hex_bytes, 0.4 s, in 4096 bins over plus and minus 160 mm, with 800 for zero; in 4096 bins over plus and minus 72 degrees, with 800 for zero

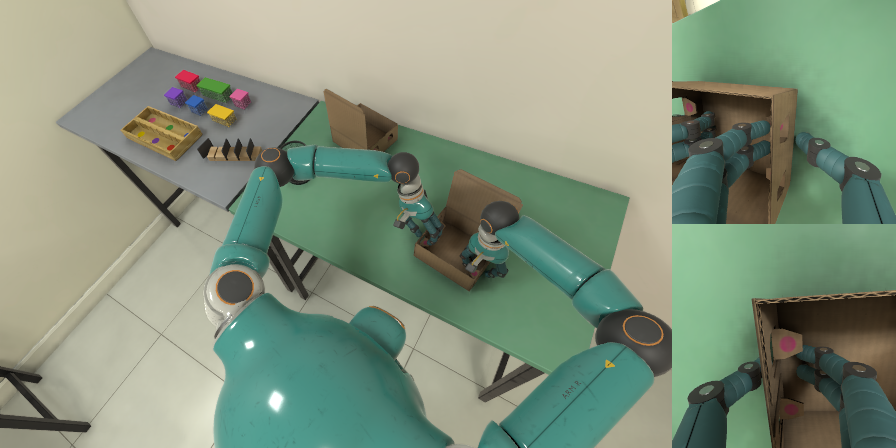R 264 892 395, 5 100 -2, -75 5 66, 24, tips 0 -21 146, 12 20 146, -12 21 147. L 132 867 490, 25 94 -23, -71 34 62, 25, tips 0 21 145, 12 -22 147, -12 -20 146. Base. Camera 1811, -11 84 53, 99 13 0

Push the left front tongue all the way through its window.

800800800800800800C1980080080080080F8038007F48007FE80082B8087FF7FFCF88008147FB80080F805800800800800800800
